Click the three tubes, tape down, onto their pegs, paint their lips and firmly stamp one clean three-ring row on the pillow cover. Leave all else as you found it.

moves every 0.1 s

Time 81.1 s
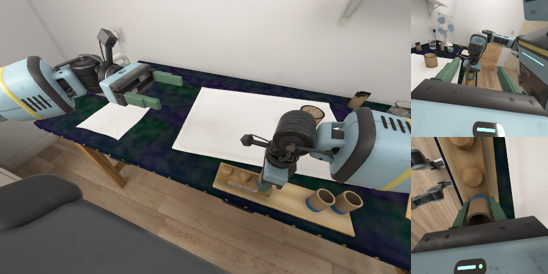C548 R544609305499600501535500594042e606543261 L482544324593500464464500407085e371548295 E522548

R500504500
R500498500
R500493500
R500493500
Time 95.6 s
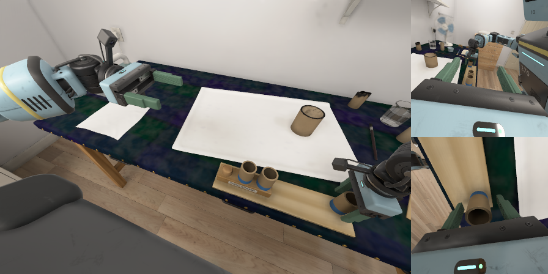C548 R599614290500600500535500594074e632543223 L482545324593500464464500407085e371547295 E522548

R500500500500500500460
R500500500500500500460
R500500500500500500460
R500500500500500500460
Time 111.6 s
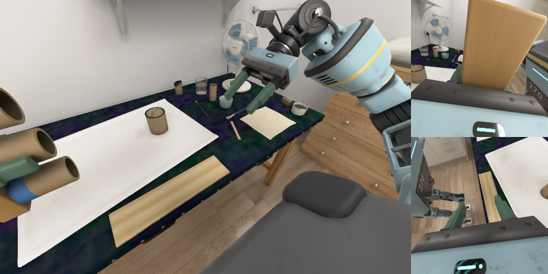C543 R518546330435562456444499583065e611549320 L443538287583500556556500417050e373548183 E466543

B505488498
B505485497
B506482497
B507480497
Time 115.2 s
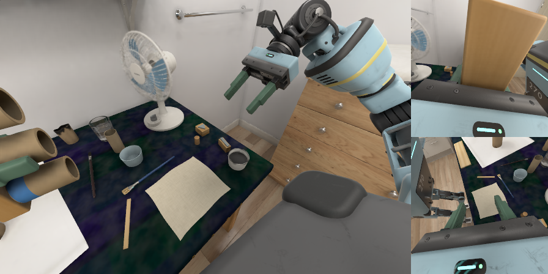C543 R518546330435562456444499583065e611549320 L443538287583500556556500417050e372548183 E466543

B504489499
B503492499
B502494499
hold
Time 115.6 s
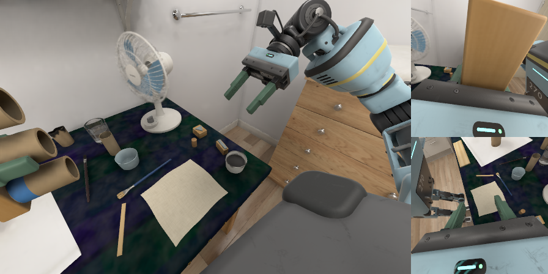C543 R518546330435562456444499583065e612549320 L443538287583500556556500417050e373548183 E466543

hold
hold
R494502500499505498475 L494495495501501495500
R489504501497510495500 L489490492502503490500
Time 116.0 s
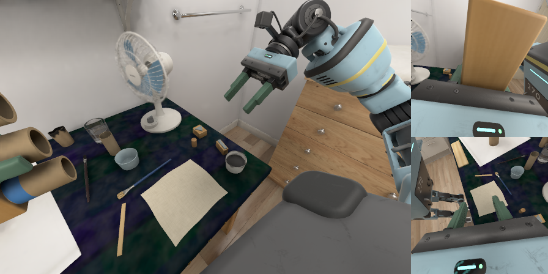C543 R517546330434563459448502585050e612549320 L442536286583495555555498417050e373549183 E466543

R484505500496514493500 L485488489503504486500
R482506500495516492500 L483485488503505484500
R482506500495516492500 L482484487503505484500
R482506500495516492500 L482484487504505484500
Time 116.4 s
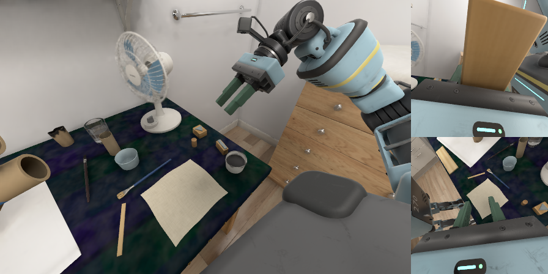C543 R509549330434568469469513594040e608550323 L434530281583474549548490413050e374556179 E466543

R482506500495517492500 L481485487504505483500
R483506500495517492500 L480485486504506483500
R483506500495516492500 L480484486504505483500e502508494
R483507500494516491500 L481484487503505483500e502508496
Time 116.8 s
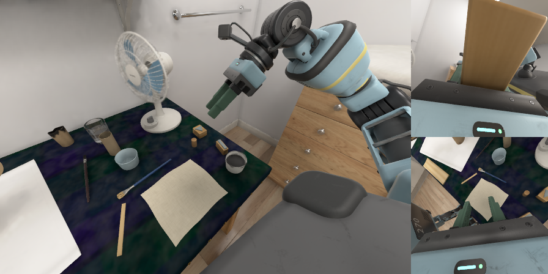C543 R502552330436574479495523597040e603550327 L426523275577450541538484409050e375561177 E466543

R483506500494517491500 L481485487503505484500e503510498
R483506500495516492500 L480485487504505484500e503510498
R483506500495516492500 L479484487504505483500e502507497
R484507500494516492500 L480485487504505483500
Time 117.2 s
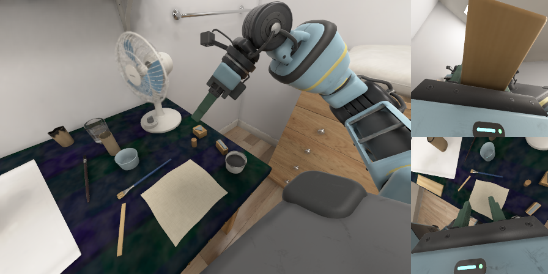C543 R494554330442580488522530593040e594549331 L417517269564431532526481405050e376565175 E466543

R484506500493516492500 L480485486504505484500
R484506499493516491500 L479485486503505484500
R484507499494516491500 L479486487503505483500
R484507499494516492500 L479486487504505483500
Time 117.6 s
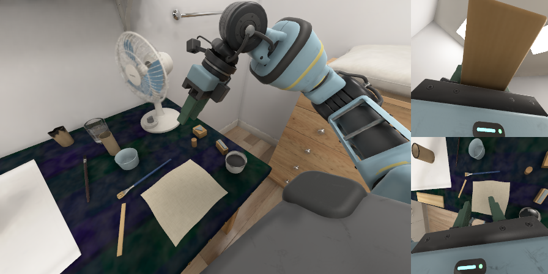C543 R487557330450586492547534581040e583547335 L407511263547415524515481403050e377569174 E466543

R484506499493516492500 L479486487504505483500
R484506498492515492500 L479486487503505484500
R484506498492515492500 L482488488503505486500e501502498
R485506498493515492500 L486491491503504489500e501502499
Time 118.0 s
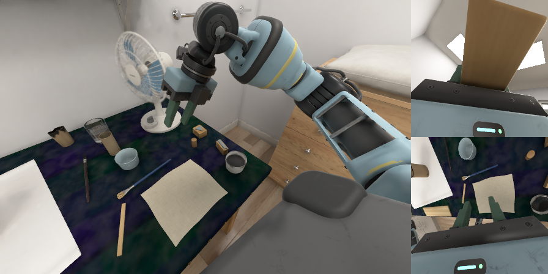C543 R480560329460591492568536563040e572546338 L399506258528406517503483401050e378571173 E466543

R485507498493516492500 L492494495502502493500e500500500
R484506498493516492500
R484506499493516492500
R483506499493516493500
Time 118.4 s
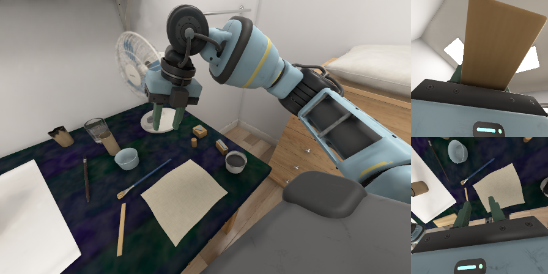C543 R473563329469595491585532541040e561544338 L397505257524404515502485401050e378571173 E466543

R484506498494516493500
R484506498495517493500
R483506499496517494500
R483507499497517494500
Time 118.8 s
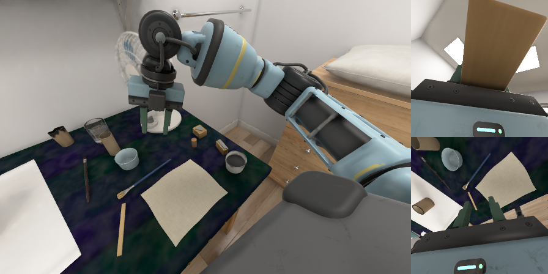C543 R466565328476597491595525516040e551543338 L397505257524404515502485401050e378571173 E466543

R483506499497518494500
R483506498498518494500e478492496
R484506498498518494500
R484506499499518495500
